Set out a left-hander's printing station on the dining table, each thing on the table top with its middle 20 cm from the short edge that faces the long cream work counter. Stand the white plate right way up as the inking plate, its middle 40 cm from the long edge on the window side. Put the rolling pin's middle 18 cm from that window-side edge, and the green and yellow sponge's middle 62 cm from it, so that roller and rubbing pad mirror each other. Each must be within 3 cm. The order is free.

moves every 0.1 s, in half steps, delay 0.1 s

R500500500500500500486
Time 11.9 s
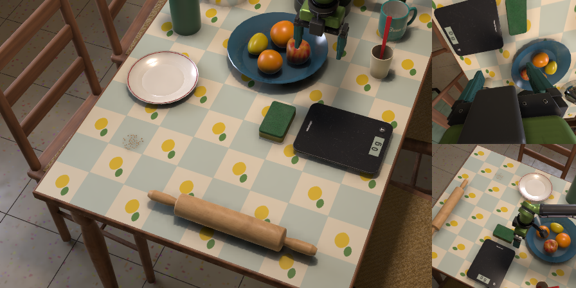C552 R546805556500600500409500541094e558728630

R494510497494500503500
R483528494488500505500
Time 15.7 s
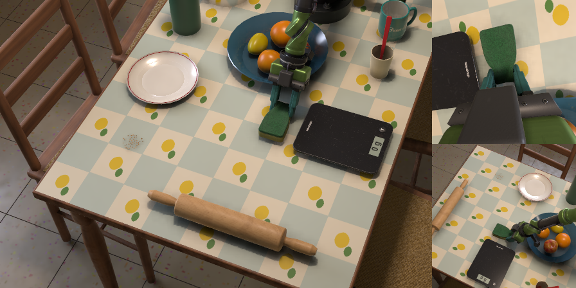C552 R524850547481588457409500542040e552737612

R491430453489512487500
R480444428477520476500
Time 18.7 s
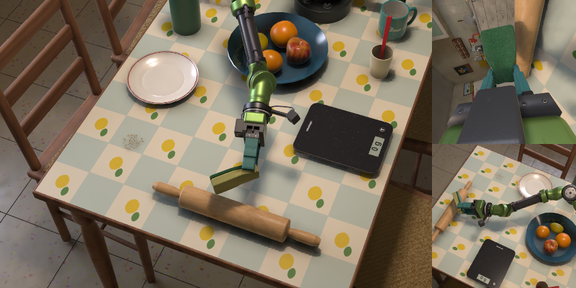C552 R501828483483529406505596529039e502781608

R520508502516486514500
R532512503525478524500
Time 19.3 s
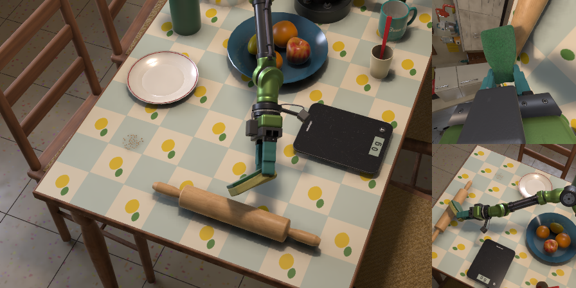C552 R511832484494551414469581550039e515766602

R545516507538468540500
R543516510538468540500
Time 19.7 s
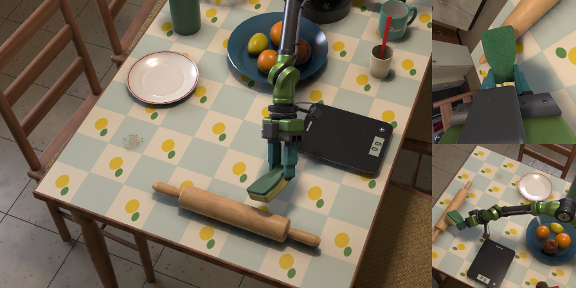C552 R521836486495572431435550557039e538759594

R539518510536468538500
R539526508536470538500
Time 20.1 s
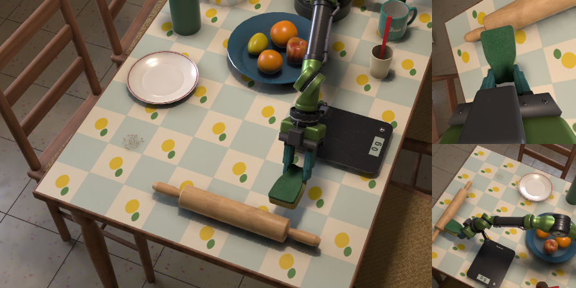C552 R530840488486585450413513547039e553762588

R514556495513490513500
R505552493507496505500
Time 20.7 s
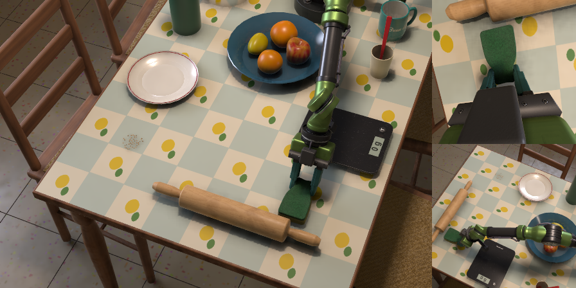C552 R533853487481588457409499541040e558773582

hold
R500500500500500500540
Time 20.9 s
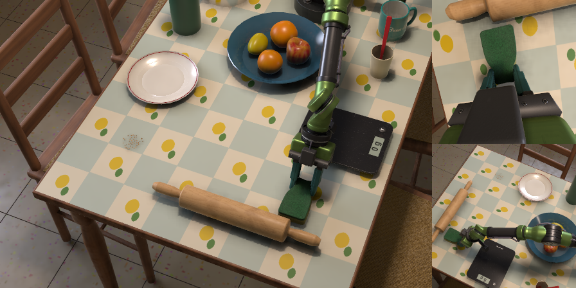C552 R533853487481588457409500541040e558773582

hold
hold
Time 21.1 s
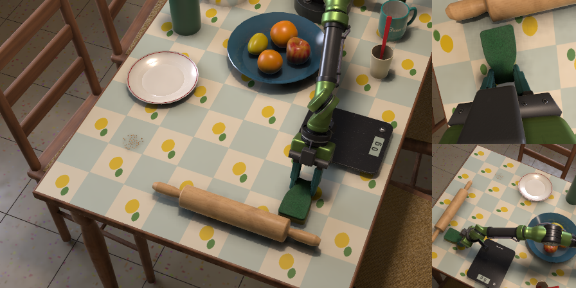C552 R533853487481588457409500541040e558773582

hold
hold
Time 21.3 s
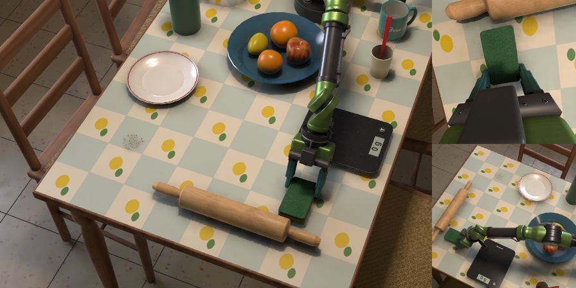C552 R533853487481588458409500541070e558773582

hold
hold
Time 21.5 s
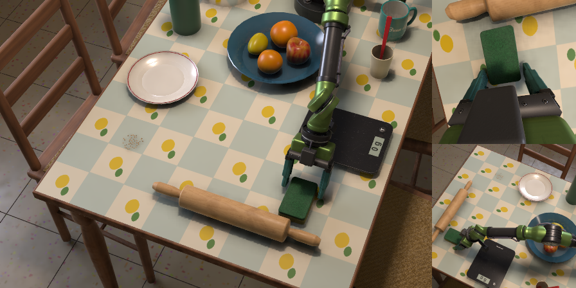C552 R533853487481588458409500541080e558773582

hold
R500482502
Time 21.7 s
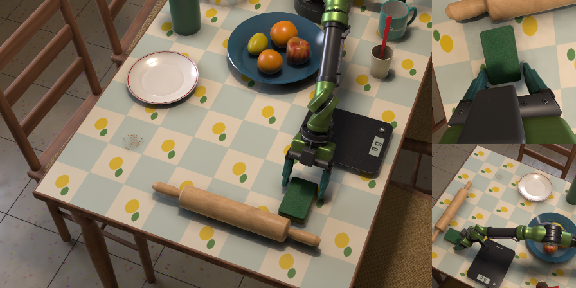C552 R533853487481588457409500541080e558773582

R500460504
R499434508498496502500
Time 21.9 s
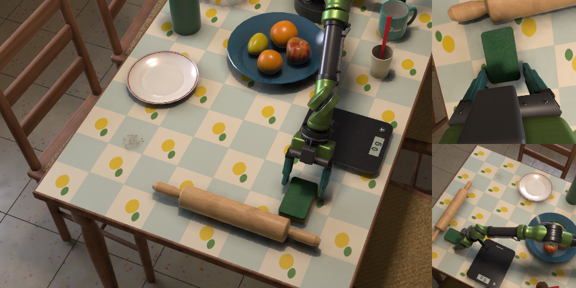C552 R533850487481588457409500541080e558772582

R489424511497490506460
R459446508494472521460
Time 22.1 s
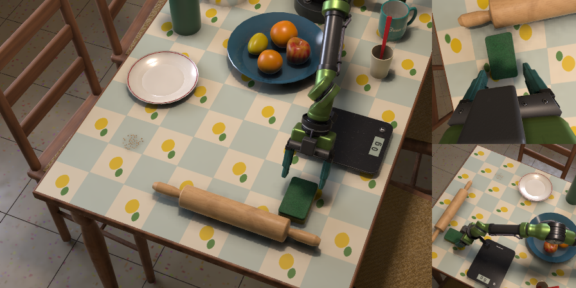C552 R533842488480588456408499539080e558767584

R426480508490456537460
R408502508488452541500
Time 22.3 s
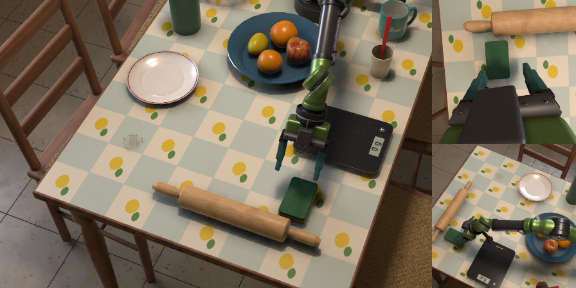C552 R526837489478584451404490526080e557762587

R400510507490454543500
R398512507492460543467
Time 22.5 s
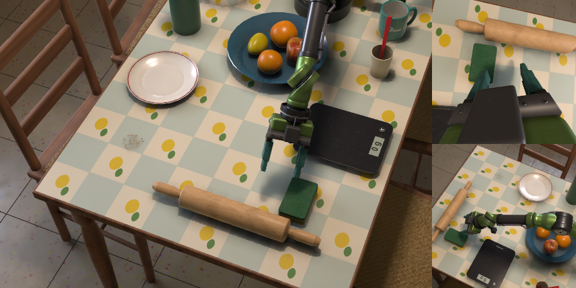C552 R516838490474578443404475509061e552759589

R400512507492464541500
R398512507492466539500
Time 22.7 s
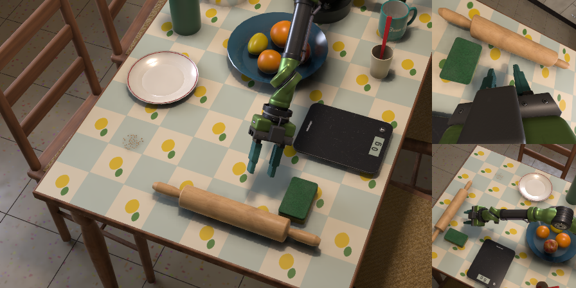C552 R505839490471572437409459496040e546760590

R396514509494468541500
R398514509494470543500
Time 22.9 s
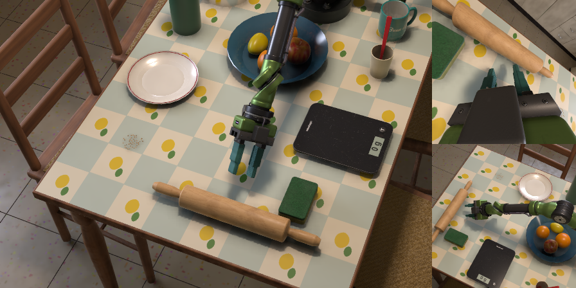C552 R493841491469565431417446486035e538761592

R400512509495470545500
R398512509495470551500
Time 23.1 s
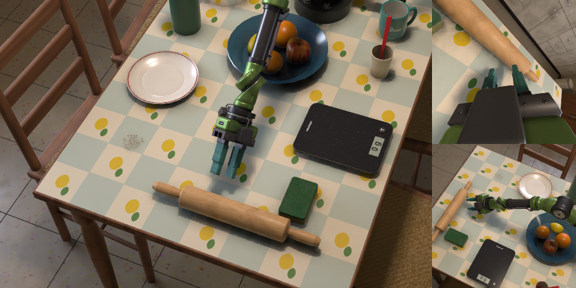C552 R482842492467559426430433478035e531765593

R398510507494472553500
R408510508496474555500
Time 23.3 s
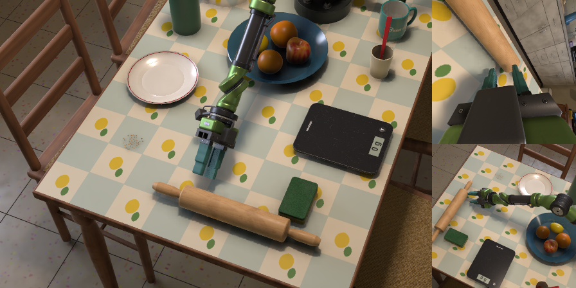C552 R471844493465551421447420472035e525769593

R422508506496478553500
R446504504496484541500
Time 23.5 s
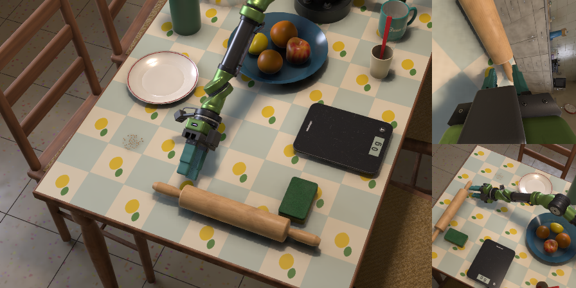C552 R461845494463542417468410469035e522775593

R466502504499490526500
R482500502499494514500
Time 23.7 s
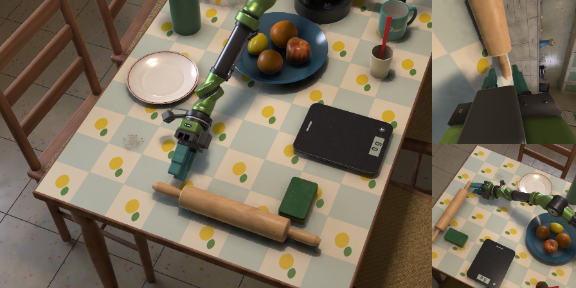C552 R456845494463536414482407469035e520780592

hold
hold
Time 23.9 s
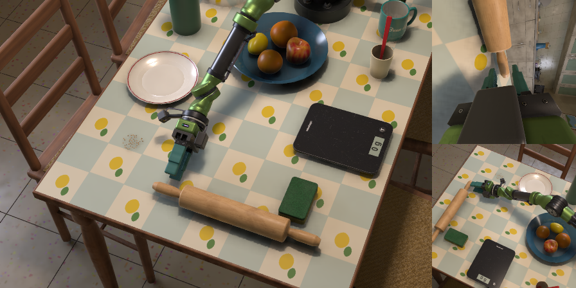C552 R455845494463534414487406468035e519782592

hold
R497502488
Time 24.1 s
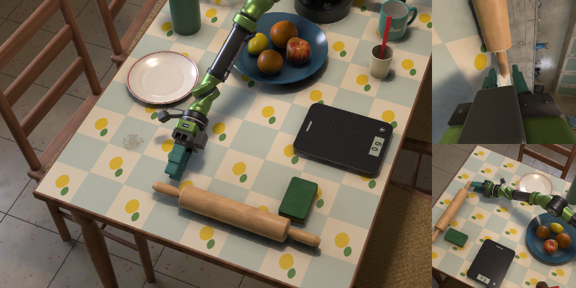C552 R455845494463534414486406468035e519782592

R494506479
R492510477
